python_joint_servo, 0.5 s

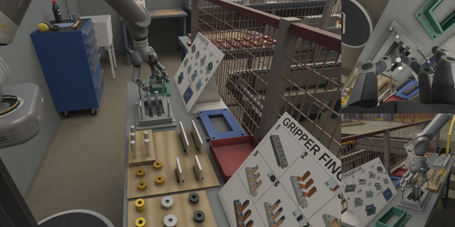R joints 3 33 30 106 -37 51 3, 570 193 992, 5 2 -100, 92 38 6, 10, tips 0 -18 175, 30 94 176, 0 15 177, -30 95 176. Torso joints 817. Base. Camera 340 -745 1427, 29 80 -53, 93 -36 -4
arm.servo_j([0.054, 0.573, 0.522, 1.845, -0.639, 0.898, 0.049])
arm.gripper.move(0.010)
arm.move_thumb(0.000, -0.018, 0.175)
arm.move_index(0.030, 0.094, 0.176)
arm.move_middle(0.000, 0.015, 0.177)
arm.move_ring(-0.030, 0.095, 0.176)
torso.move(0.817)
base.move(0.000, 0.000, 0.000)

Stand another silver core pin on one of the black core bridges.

arm.servo_j([0.048, 0.591, 0.511, 1.850, -0.644, 0.871, 0.065])
arm.gripper.move(0.000)
arm.move_thumb(0.000, -0.007, 0.171)
arm.move_middle(0.000, -0.003, 0.170)
